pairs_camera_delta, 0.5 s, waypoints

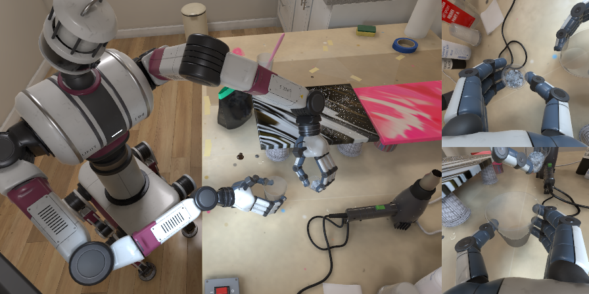R 168 146 909, 94 -2 35, 26 73 -64, 58, tips 0 -40 145, 23 37 147, 0 36 147, -23 35 147. L 274 104 836, 16 97 21, -69 -4 72, 35, tips 0 26 145, 23 -23 146, 0 -26 147, -23 -24 146. Camera 861, -6 -65 -76

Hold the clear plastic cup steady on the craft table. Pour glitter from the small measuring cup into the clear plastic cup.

R: position x=+1 y=+4 z=-5 rotation rx=+0.0 ry=-0.1 rz=+0.0 grip=-14 thumb thumb_x=+0 thumb_y=+4 thumb_z=-1 index index_x=+0 index_y=-2 index_z=+0 middle middle_x=+0 middle_y=-2 middle_z=+0 ring ring_x=+0 ring_y=-1 ring_z=+0 | L: position x=-38 y=-3 z=-2 rotation rx=+2.8 ry=+19.9 rz=+7.9 grip=-15 thumb thumb_x=+0 thumb_y=-2 thumb_z=-1 index index_x=+0 index_y=+0 index_z=+0 middle middle_x=+0 middle_y=+4 middle_z=-1 ring ring_x=+0 ring_y=+0 ring_z=+0
